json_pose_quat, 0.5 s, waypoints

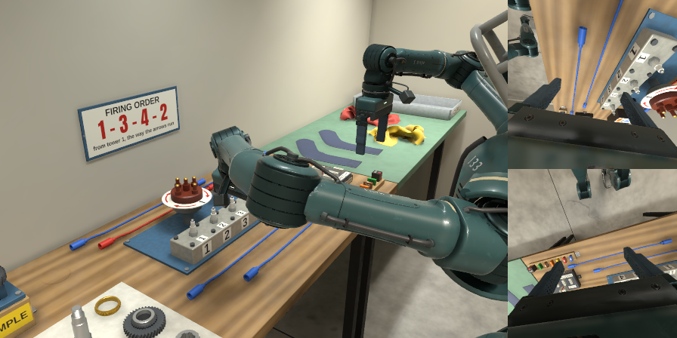R 395 -133 1112, 0 0 -100, 0 100 0, 110. L 555 168 995, 11 -38 -92, 99 8 9, 110. Base. Camera -6 839 1466, 58 -72 -39, -78 -62 -1
{"right": {"position": [0.395, -0.133, 1.112], "rotation": [0.000, 0.000, -1.000, 0.000], "gripper": 0.110}, "left": {"position": [0.555, 0.168, 0.995], "rotation": [0.177, 0.670, 0.714, -0.103], "gripper": 0.110}, "base": [0.000, 0.000, 0.000]}

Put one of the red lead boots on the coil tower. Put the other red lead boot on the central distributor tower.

{"left": {"position": [0.571, 0.254, 0.994], "rotation": [-0.012, 0.794, 0.603, 0.077]}}
